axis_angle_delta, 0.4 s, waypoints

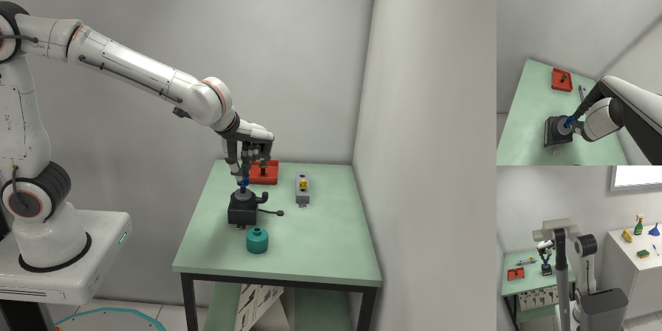R 526 194 966, 3 6 -100, 51 86 7, 1, tips 21 47 177, 23 75 179, 9 64 89, -15 61 79, -31 60 72. Camera 637 -698 1465, -10 88 -47, 99 11 -1

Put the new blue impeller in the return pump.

position: 0.0 0.0 -1.9; gripper: 0.0; thumb: 0.2 1.8 -0.6; index: 0.3 -1.8 -0.7; middle: 0.0 0.0 0.0; ring: 0.1 0.0 0.0; little: 0.1 0.0 0.0
